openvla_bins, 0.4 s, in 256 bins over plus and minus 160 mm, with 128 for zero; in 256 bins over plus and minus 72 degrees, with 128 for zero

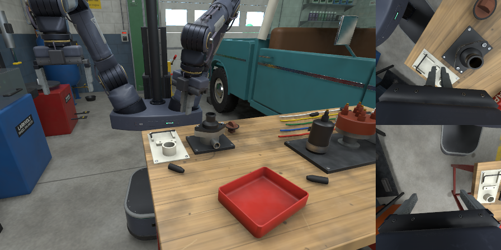R -359 -110 607, 0 91 41, 96 -11 25, 110. L -6 -51 669, -13 85 51, 75 42 -51, 12. Base. Camera 1187, 0 -91 -41

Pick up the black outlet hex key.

128 128 128 128 128 128 254 102 126 148 130 49 105 27 128 128 128
